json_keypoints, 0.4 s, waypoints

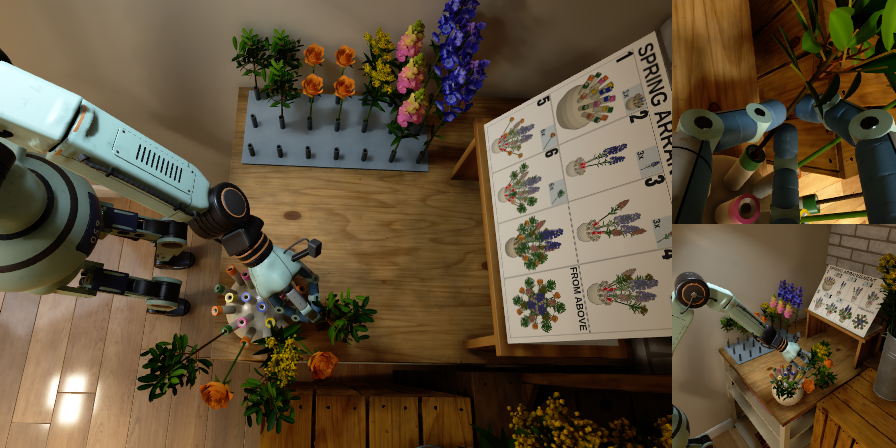R 580 -226 169, 60 -53 -59, -49 -83 24, 10, tips 0 -7 145, 12 9 148, -13 9 148. Base. Camera 589 -324 955, 4 32 -95, 100 1 4
{"arm": {"points": [507.8, -161.7, 239.9, 587.7, -213.0, 165.0, 572.9, -238.0, 172.3], "thumb": [0.0, -7.3, 144.7], "index": [12.2, 9.3, 147.9], "middle": [-13.2, 9.2, 147.7]}, "base": [0.0, 0.0, 0.000]}

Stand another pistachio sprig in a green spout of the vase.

{"arm": {"points": [508.3, -162.0, 240.5, 589.4, -210.6, 164.4, 571.4, -240.8, 173.1], "thumb": [0.0, -10.3, 144.7], "index": [15.3, 10.3, 147.9], "middle": [-14.8, 10.5, 147.0]}, "base": [0.1, -0.1, 0.000]}
